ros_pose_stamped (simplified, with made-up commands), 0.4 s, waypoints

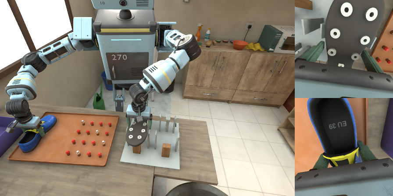R 435 -525 36, -2 -1 -100, -10 -99 1, 70. L 484 61 129, 0 1 -100, -19 -98 -1, 100. Base. Camera 1061 60 768, -78 6 -62, 6 100 1
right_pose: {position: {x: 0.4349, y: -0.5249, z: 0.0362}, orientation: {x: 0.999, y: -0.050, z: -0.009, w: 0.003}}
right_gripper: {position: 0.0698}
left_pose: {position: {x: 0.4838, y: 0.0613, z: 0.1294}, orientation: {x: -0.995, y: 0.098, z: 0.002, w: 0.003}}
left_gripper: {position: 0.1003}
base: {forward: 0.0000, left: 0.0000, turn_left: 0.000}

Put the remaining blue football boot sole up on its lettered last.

right_pose: {position: {x: 0.4349, y: -0.5212, z: 0.0582}, orientation: {x: 0.999, y: -0.050, z: -0.009, w: 0.005}}
right_gripper: {position: 0.0600}
left_pose: {position: {x: 0.4837, y: 0.0613, z: 0.1534}, orientation: {x: -0.995, y: 0.098, z: 0.002, w: 0.003}}
